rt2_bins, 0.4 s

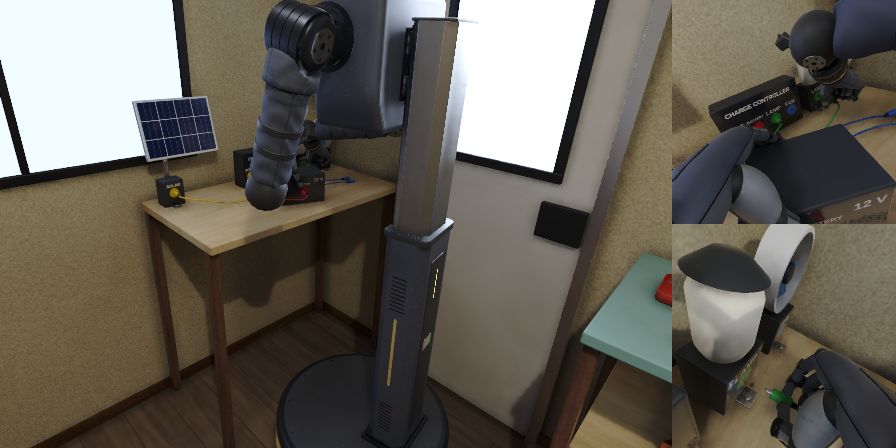R 534 -413 835, 30 -5 -95, -6 -100 4, 0, tips 18 37 105, 19 57 108, 7 45 62, -10 43 56, -22 42 51. L 431 -171 880, 0 -45 -89, -90 40 -20, 96, tips 19 10 124, 25 -106 123, 7 -103 126, -11 -111 118, -30 -105 102. Base. Camera -479 874 1319, 52 -75 -40, -81 -58 3

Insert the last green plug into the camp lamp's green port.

0 145 126 127 135 144 119 255 128 128 128 128 128 128 128 128 128 128 128 128 128 128 128 128 128 128 128 128 128 31 128 128 128 128 128 128 128 128 128 128 128 128 128 128 128 128 128 128
